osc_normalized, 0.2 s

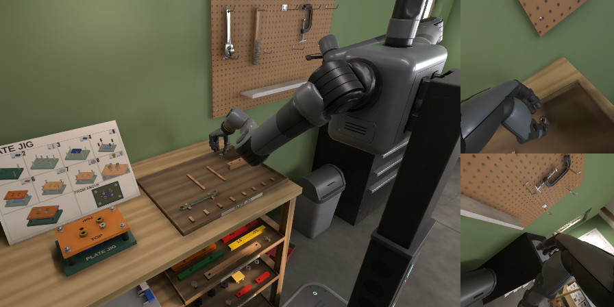R 475 -470 352, -5 -36 -93, 49 -82 29, 96, tips 17 -13 122, 29 106 123, 6 107 125, -18 107 121. L 662 65 51, -1 0 -100, -99 -11 1, 29, tips 17 -24 123, 26 -70 125, 6 -69 124, -13 -40 67. Base. Camera -226 828 687, 64 -59 -49, -67 -74 1

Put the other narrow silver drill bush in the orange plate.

[0.000, 0.000, 0.000, 0.000, 0.000, 0.000, -1.00, 0.000, 0.000, 0.000, 0.000, 0.000, 0.000, 0.000, 0.000, 0.000, 0.000, 0.000, 0.000, -0.003, 0.000, -0.016, 0.000, 0.000, 0.000, 0.39, 0.000, 0.000, 0.000, 0.000, 0.000, 0.000, 0.000, 0.000, 0.000, 0.000, 0.000, 0.000, 0.000, 0.000, 0.000]
